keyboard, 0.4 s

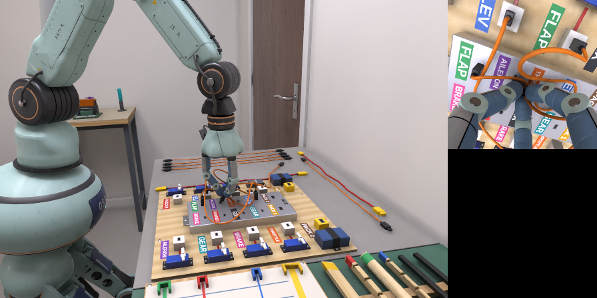R -11 306 628, 0 100 0, 100 0 1, 4, tips 0 -8 149, 7 8 147, -9 6 147. Base. Camera 367, -1 31 95, 100 4 0

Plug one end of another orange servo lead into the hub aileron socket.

> d1 f2 s1 x4 thumb 0 1 -5 index 0 -3 -1 middle 2 -2 0
